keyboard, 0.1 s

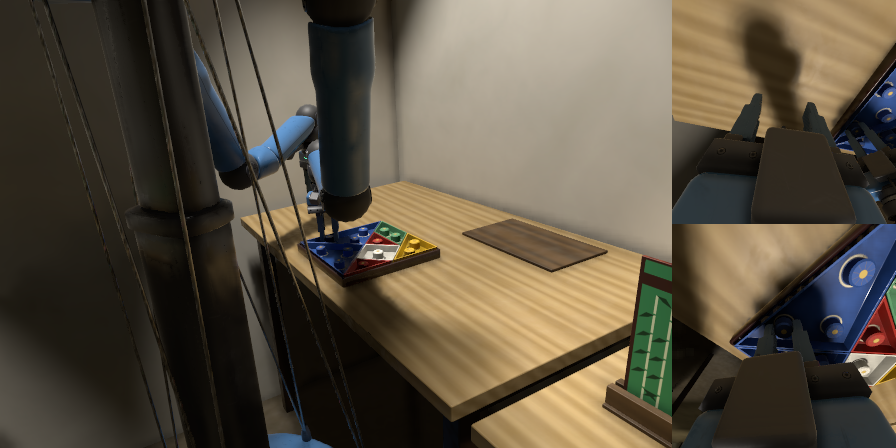R -60 448 1204, 0 100 0, 100 0 -6, 25. L -95 376 1414, 0 100 0, 52 0 -85, 60. Base. Camera 485, -3 33 94, 100 9 0

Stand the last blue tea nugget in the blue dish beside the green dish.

R> f1 z15
